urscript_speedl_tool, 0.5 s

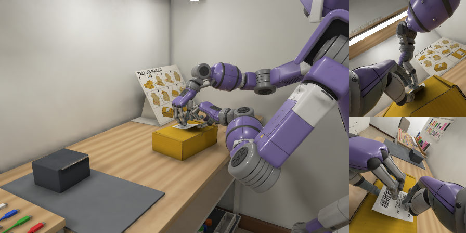R 40 341 1075, 4 100 2, -83 5 -56, 0, tips 15 42 122, 24 50 125, 6 49 125, -10 41 60. L 87 321 1030, -55 67 49, 50 74 -45, 25, tips 15 -25 124, 24 -64 125, 6 -64 126, -10 -40 65. Base. Camera 1214, 0 28 96, 100 0 0

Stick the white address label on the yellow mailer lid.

speedl(in_tool([0.001, -0.001, -0.002, 0.00, 0.00, 0.00]), a=5) # right
rq_move(255) # right
set_thumb([0.000, 0.000, 0.000]) # right
set_index([0.000, 0.000, 0.000]) # right
set_middle([0.000, 0.000, 0.000]) # right
set_ring([0.000, 0.000, 0.000]) # right
speedl(in_tool([-0.001, 0.046, -0.047, 0.00, -0.01, 0.00]), a=5) # left
rq_move(200) # left
set_thumb([0.000, -0.007, 0.003]) # left
set_index([0.000, 0.000, 0.000]) # left
set_middle([0.000, 0.000, 0.000]) # left
set_ring([0.000, 0.000, 0.000]) # left
set_base([0.000, 0.000, 0.000])
